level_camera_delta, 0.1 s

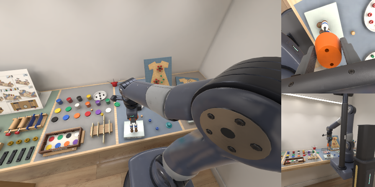R -41 519 306, 0 100 5, -8 -5 100, 49. Base. Camera 700, 0 74 67, 100 0 0

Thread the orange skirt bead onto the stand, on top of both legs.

R497503500500500500489 B500500500
